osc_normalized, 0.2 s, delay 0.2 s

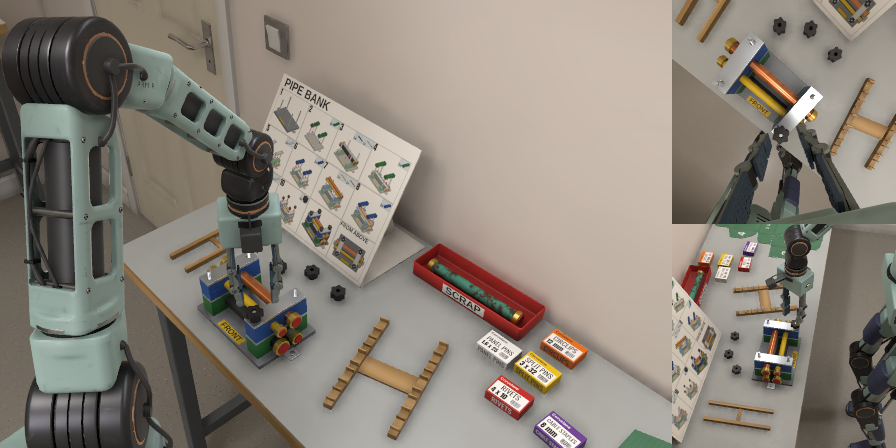R 405 157 154, 0 0 -100, 76 -65 0, 45. Base. Camera -140 -493 974, 59 51 -63, 66 -75 0

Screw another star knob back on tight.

[0.291, -0.018, 0.001, -0.004, -0.001, 0.660, 0.34, 0.000, 0.000, 0.000]
